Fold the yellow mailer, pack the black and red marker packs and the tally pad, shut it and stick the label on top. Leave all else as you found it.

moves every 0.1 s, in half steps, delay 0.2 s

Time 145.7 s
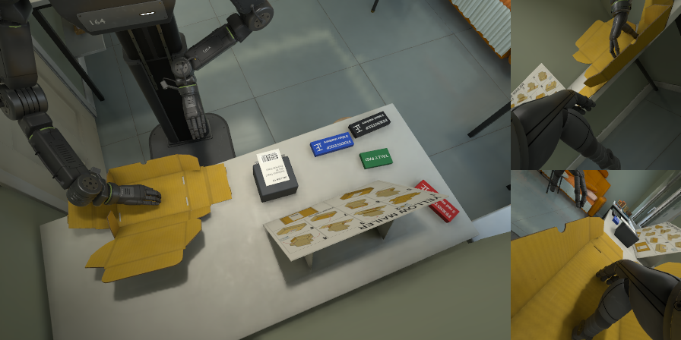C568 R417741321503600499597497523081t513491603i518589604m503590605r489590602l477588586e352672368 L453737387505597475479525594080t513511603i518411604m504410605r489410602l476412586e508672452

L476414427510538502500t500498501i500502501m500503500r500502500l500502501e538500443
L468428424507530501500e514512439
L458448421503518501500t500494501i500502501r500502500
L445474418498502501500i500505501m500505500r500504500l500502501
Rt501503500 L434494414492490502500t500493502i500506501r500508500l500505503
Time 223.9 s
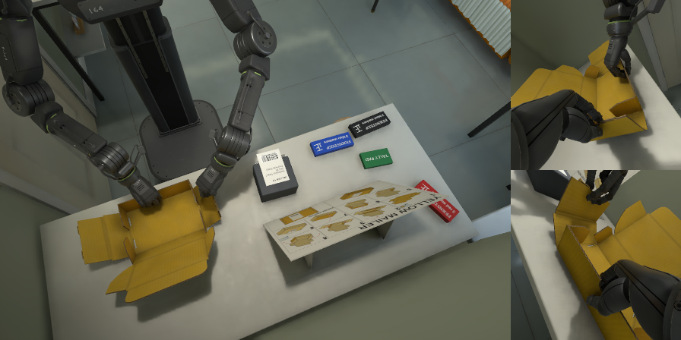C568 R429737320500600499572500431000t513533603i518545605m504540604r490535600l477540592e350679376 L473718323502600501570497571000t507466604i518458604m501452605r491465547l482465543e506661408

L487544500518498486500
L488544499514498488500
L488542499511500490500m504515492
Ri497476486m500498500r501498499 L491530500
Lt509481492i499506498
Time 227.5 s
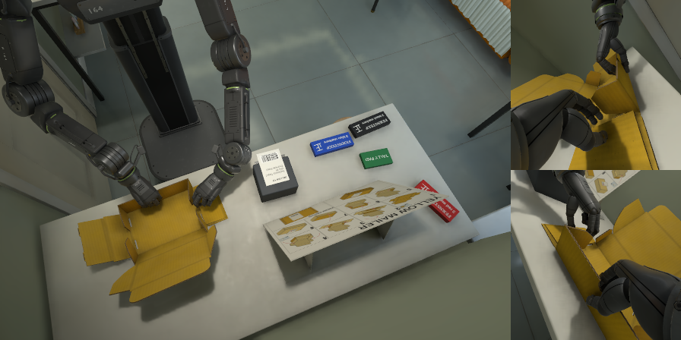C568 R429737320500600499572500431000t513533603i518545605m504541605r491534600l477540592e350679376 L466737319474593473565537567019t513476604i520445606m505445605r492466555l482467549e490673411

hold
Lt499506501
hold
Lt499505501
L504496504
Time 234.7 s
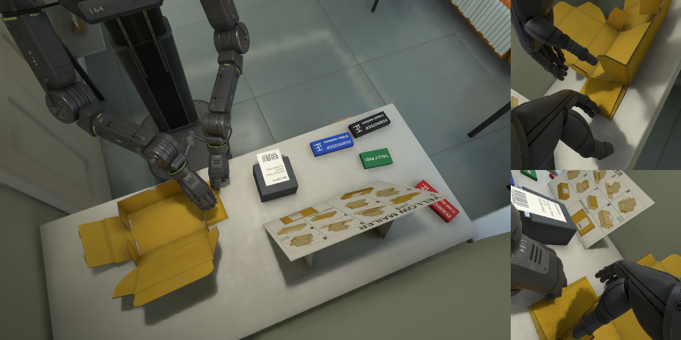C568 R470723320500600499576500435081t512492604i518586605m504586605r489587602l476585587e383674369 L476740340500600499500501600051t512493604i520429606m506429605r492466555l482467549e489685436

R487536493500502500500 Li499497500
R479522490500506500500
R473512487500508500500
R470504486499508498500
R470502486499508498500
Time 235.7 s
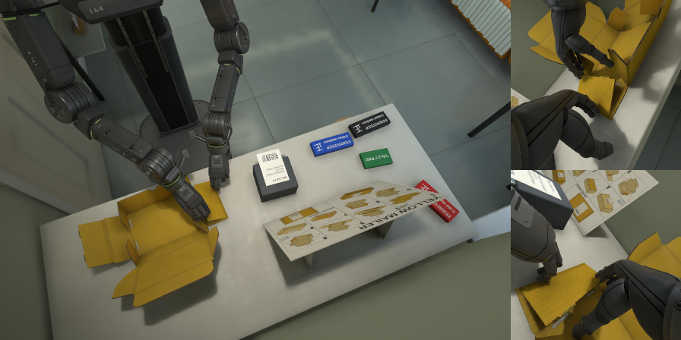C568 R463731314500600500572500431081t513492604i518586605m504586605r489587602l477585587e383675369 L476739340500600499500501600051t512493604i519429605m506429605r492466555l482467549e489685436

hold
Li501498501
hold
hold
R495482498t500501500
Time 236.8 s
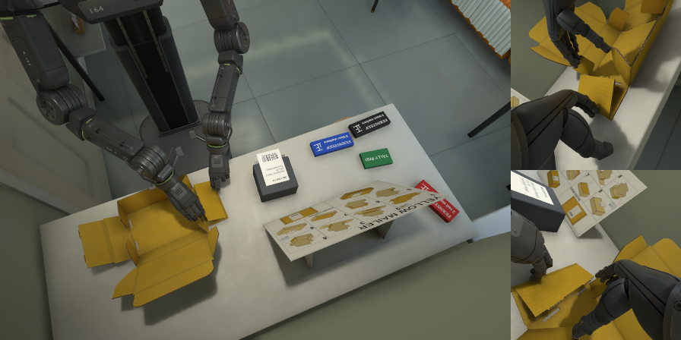C568 R459723313500600499572500430081t513492604i518586605m504587605r489587602l477585587e377674366 L476739340500600499500501600051t512493604i520429605m506429605r492466555l482467549e489685436

R396474454500516500500 L502492504
R422486465500514500500 L513490507
Rl500503498 L522488512i500499500
L529488517i500501499
R499498503 L529488517i499503499
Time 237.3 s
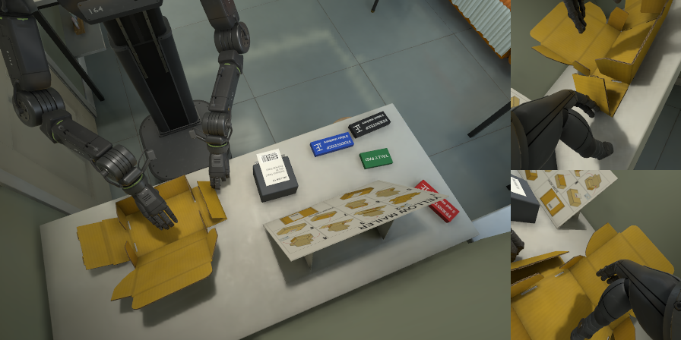C568 R440714304501600500564499423081t513488603i518591604m504591605r489592601l477587586e362673364 L477738340500600500500500600053t512493604i521426606m506429605r492466555l482467549e490685437

L522492512
Rl499502499
hold
hold
hold
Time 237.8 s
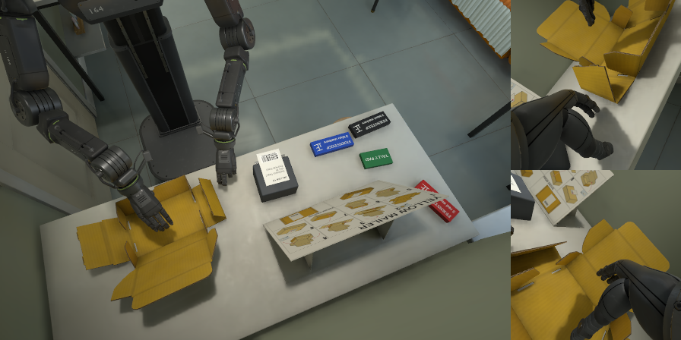C568 R440714304500600500564500423081t513488603i518591603m504592604r489592601l477589585e362673364 L482737342500600500500500600051t512493604i520428605m506429605r492466555l482467549e493684439

R491502500500484500500l500499500 L500504496498500514500
R483504497500468500500i500499500m500499500r500499500l500499501 L500508487497500526500
R475508495500456500500 L500512478496500536500
R472508494500452500500t500501500 L501512475495498538500
R472508494500452500500 L499512476495498538500
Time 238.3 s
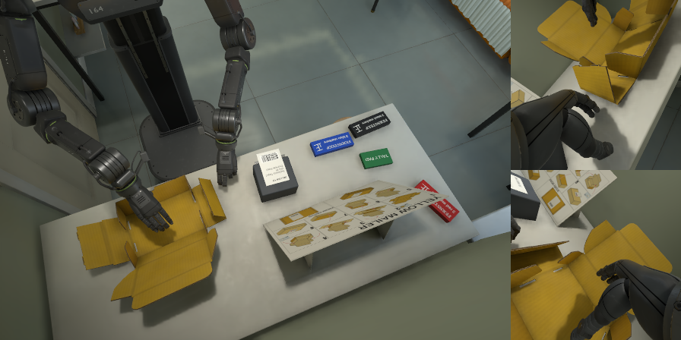C568 R439715304500600500570500428081t513488603i518591604m504591604r489592601l476589585e360672363 L482737341494600500500500600051t512493604i520428605m506429605r492466555l482467549e494683438

R473506496500452500500r500500501l500499501 L500510478496498536500
R473508496500454500500t500505501i500499500m500499500 L499506485497498524500
R473508496500454500500t500501501i500499501m500499501r500499501 L501502493497500513500
R472508494500452500500t500505502i500497502m500497501
R473512496500454500500t500498500i500499501m500500501
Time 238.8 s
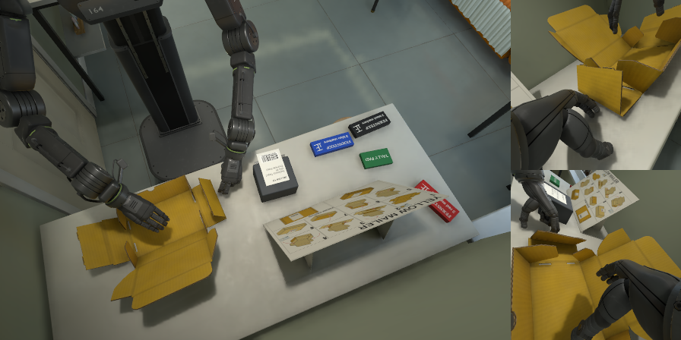C568 R432717302500600500592500461081t513491603i518590604m504590604r489591602l476589585e354666358 L481740336467594497498503600051t512493604i520428605m506429605r492466555l482467549e496681433

R478530496500462500500
R484558499500472500500i500501500m500501500
R491590500500482500500
R496608502
R499594503
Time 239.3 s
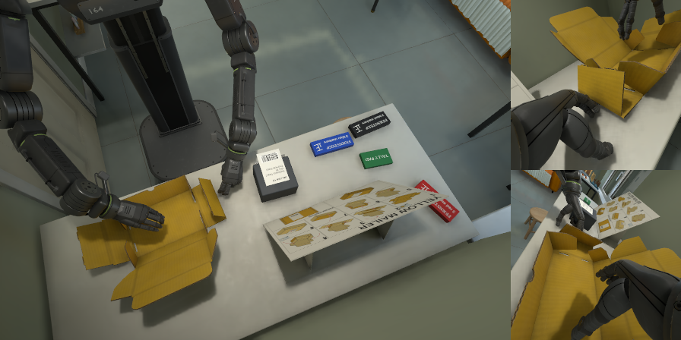C568 R428724301500600500599500489081t513490603i518589604m504590606r489590602l476588585e359665357 L481740336466594496499504600051t512493604i520428605m506429605r492466555l482467549e496681433

R500568504
R499544503
R499532503
R499522503 L493498499
L488500495
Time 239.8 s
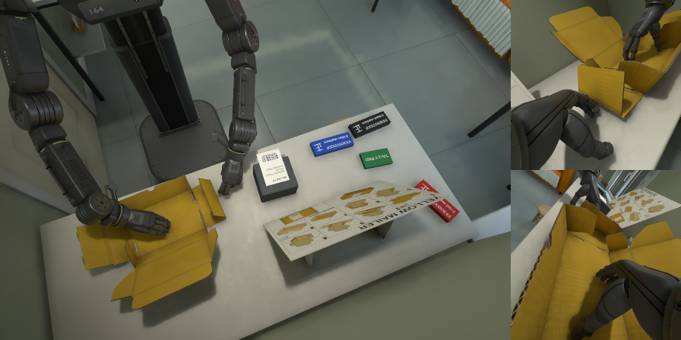C568 R427740301501600500600499491081t513489603i518589604m504590605r489590602l476588585e368667358 L481740336466594496499504600051t512493604i520428605m506429605r492466555l482467549e496681433

L487502491
Rt500501500 L486500489
Rm499501502 L487488491
Rt499502501m498501502 L485474492
L482466491
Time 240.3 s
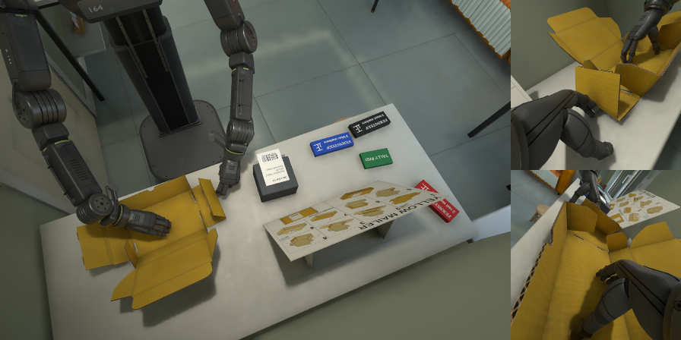C568 R428741301503600499600497491081t513488603i518589604m505589604r489590602l476588585e370667358 L479740335466594496499504600051t512493604i520429605m506429605r492466555l482467549e495681431

Rt499503501m498502502 L478466488
L473468487
Rm498503502 L469472487501500497500i502497500
Rt499504501 L467476483501500493500
Rm498503502 L464480482501500488500i502497500
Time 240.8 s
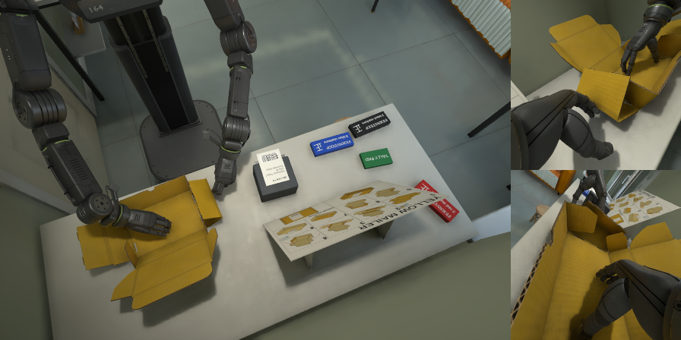C568 R428741301503600499600497491081t513488603i518589604m504589604r489590602l476588585e370667358 L475733333466594496498504600050t512493604i519430605m506429605r492466555l482467549e494681431

Rm497503502 L463486480502500486500i501497501
L461490481502500486500
L459494481500500487500e480500479
L461498481500500487500e483500480
L472502485
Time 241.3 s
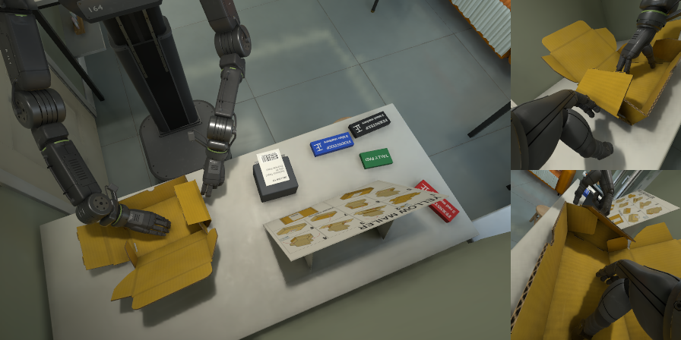C568 R427741301503600499600497491081t513489603i518589604m504590605r489590602l476588585e369667358 L468729330474596496498503600051t512493604i520428606m506429605r492466555l482467549e490682428

L490502494i501500499
Rt499504501 L520506508502502504500
L547510519501502506500
L565516527
Rt499504501 L568520533499500503500t500501500i501498500m500498500
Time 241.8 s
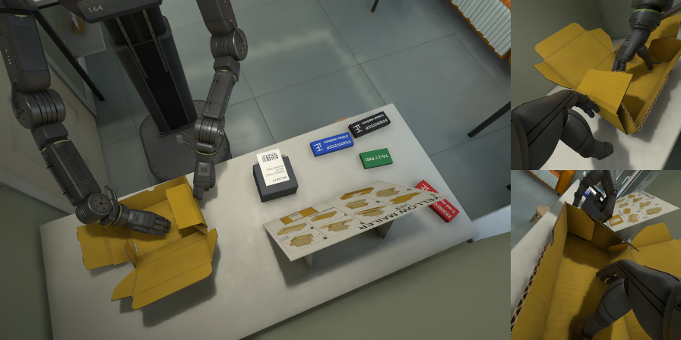C568 R427741301503600499600497492081t513489603i518589604m504590605r489590602l476588585e369668358 L465729329478598496498504600051t512493604i520428605m506429605r492466555l482467549e490682427

Rt500505501m497502501 L544518547495500494500
L515512562489498488500t500502500i500498500m500497500
L492508573486498480500t500502500i499499500
Rt499504500m496503501 L485506573485498479500
Rm496502501 L488504551
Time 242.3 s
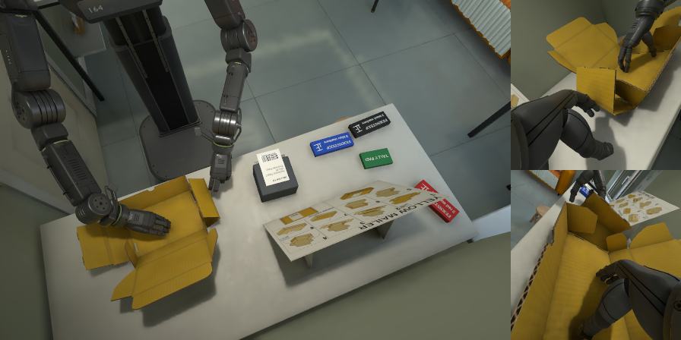C568 R427741301503600499600497492081t513490603i518589604m504590605r489590602l476588585e369668358 L475732337480598493498507600054t512494604i521426605m506427605r492466555l482467549e495683436

L494502523494500492500
Rt500501501m498500501
Rt501504502i500497501m500497501
Rt501511503i499493502m500496501
Rt500515503i499492502m500495501
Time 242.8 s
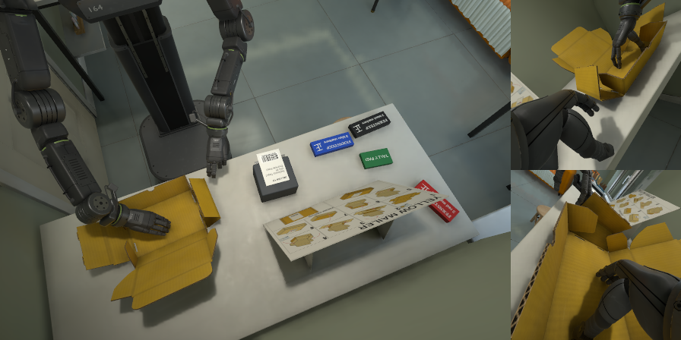C568 R427741301503600499600497492081t512490603i518589604m503590605r489590602l476588585e369667358 L473732347490598485499515599056t512495604i520426605m506426605r492466555l482467549e493685449

Rt500512503i500497501m499497501
Rt500508502i500501500m499498501 L501504497
Rt500506502i500502500 L503504496
Rt500504501i500502499m499499501
Rt500502500i500503499 L501502497
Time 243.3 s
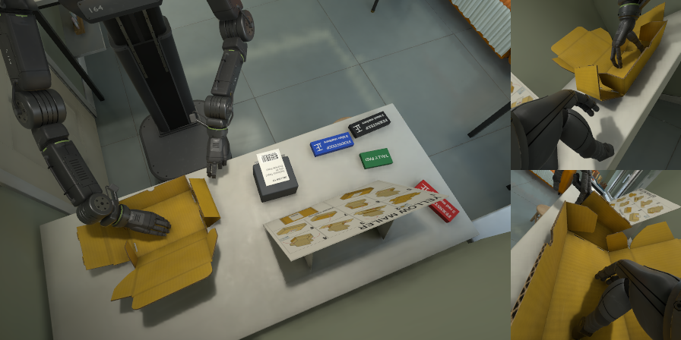C568 R428741301502600499600498492081t513491604i517584606m504589604r489590602l476588585e370667358 L473733347490598485499514599056t512495604i520426605m506426605r492466555l482467549e493685449

hold
Rt500501501m499500502
Ri500504499
R504518507502502504500t500501501 L505498522500500496500t500502500i500498500m500498500
R516518514502504504500m499500501 L513494565497502486500
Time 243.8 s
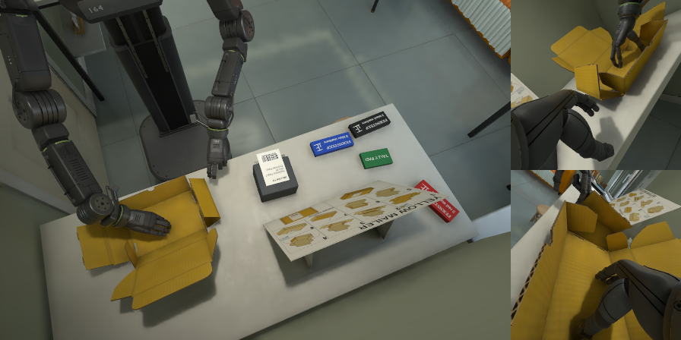C568 R428741301502600499600498492081t513490603i517585606m504589604r489590602l476588585e370667358 L473733347490598485499514599056t512495604i520426605m506426605r492466555l482467549e493685449

R529518521503506505500t500501500 L500492589494504483500t500502500
R537518528503506505500 L467494582492504484500
R534516528 L426498553
R521516519 L393500527496502496500
R507506510 L377504501496502497500t501500500i500501500m500501500
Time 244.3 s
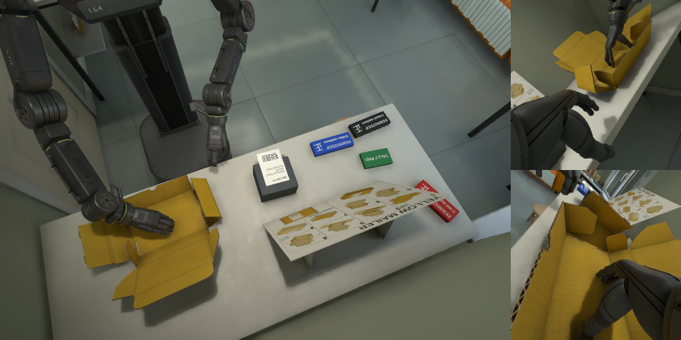C568 R432741303503600499599497488081t511487602i517588605m502587603r489590602l476588585e370669360 L471732360498598482502518598060t512497604i520424605m506424605r492466555l482467549e490686463

R501488506503500505500 L376506476496504500500
R498464505 L381508450498508501500t500497500i500502500e442516438
R500434504m501499501 L389508431498510501500t500490500i500505500m500504500r500500499e466510410
R499406503t500500501r500499500l500499500 L394508424500512500500t500498500i500501500m500501500r500501500
R500386504t500499500i500501500r500500499e446472478 L397510420500514500500t500489499i499507500m500506499r500500499
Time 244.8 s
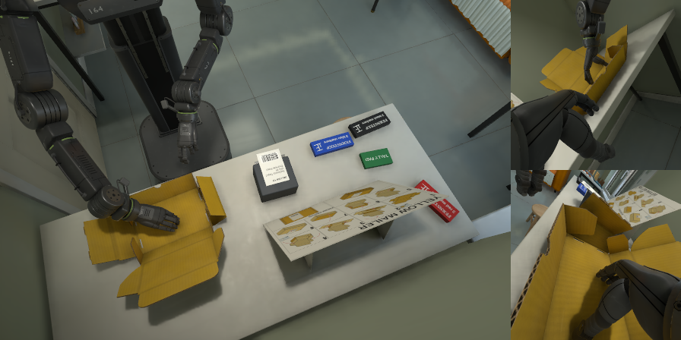C568 R434739305501600500599499488081t512490603i517588604m503590605r489590602l476588585e368669360 L448733358499598480504520598059t513496604i520425605m506425605r492466555l482467549e474690461

R492394502501508502500t500497499i500503499m500502499r500502499l500502498 L413508434500512500500t500501500i500501500m500502500r500500501
R481428498501524502500r500503499 L448504459t500502500
R471464497502536504500t500495498i500505498m500504498r500505498l500505497
R467484497503544505500t500496498i500503498r500503498l500503498
R464490496503546505500t500498498i500503498m500503498r500502498l500502499
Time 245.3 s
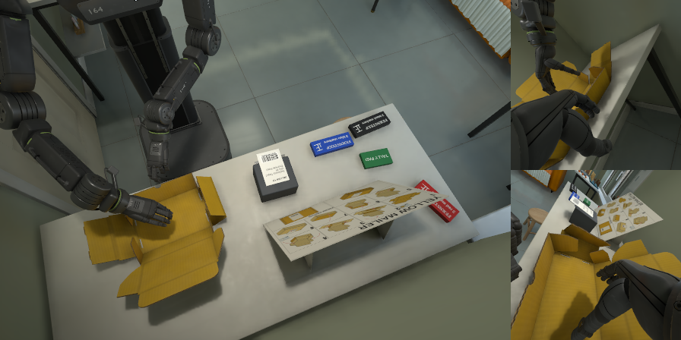C568 R432719304499600500598501480081t512487602i517591603m503591604r489592601l476590584e355665357 L427735342498598480513520597049t513491604i520429605m506429605r492466556l482467550e465690441

R463492494503546505500t500496498i500504497m500504498r500503498l500503498
R462492492502546504500t500499499i500503498m500503499l500502499
R463492494502546504500t500495497i500504497m500504497r500505497l500503497
R470492493503546505500t500499499i500501499m500501499r500501499l500500499
R481494489503546505500t498496497i500505497m500504497r500504497l500504497
